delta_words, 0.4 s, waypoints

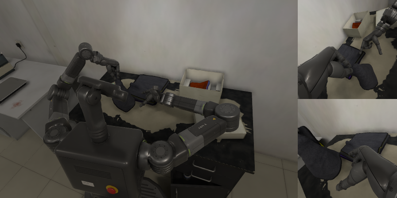R -118 740 762, -85 52 6, 8 1 100, 71, tips 15 -12 123, 15 104 124, 6 44 74, -10 40 66, -21 39 59. L -254 584 805, 7 99 -12, -85 0 -52, 0, tips 17 -37 126, 18 -53 126, 7 -45 63, -10 -43 56, -22 -42 51. Base. Camera 870, -7 70 71, 99 10 0

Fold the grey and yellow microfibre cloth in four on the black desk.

R left 6 down 3 away 5 tipaway 1 ccw 3 tipleft 3 open 1t500500500i500502499m500500499r500500500l500500500 L right 1 down 1 near 1 cw 8t500483494i502516494m500500500r500500500l500500500 B500500500
